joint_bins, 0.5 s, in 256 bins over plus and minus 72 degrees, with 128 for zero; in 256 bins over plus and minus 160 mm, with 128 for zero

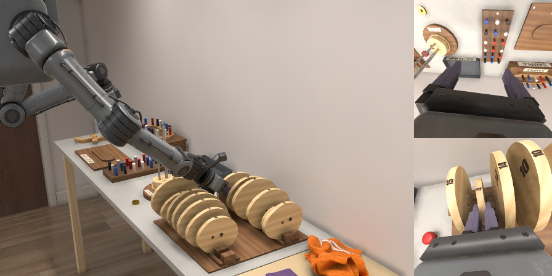R joints 37 34 -80 66 6 -24 -108, 620 -219 79, 75 13 -65, 17 -98 0, 13. L joints -23 1 2 137 33 -94 -33, 336 300 260, 34 0 -94, 0 100 0, 94. Torso joints 610. Base. Camera 7 -1783 818, 30 90 -30, 94 -33 -4

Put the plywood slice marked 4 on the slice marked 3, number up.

130 135 130 141 123 122 130 0 128 128 128 128 128 128 128 255 128 128 128 128
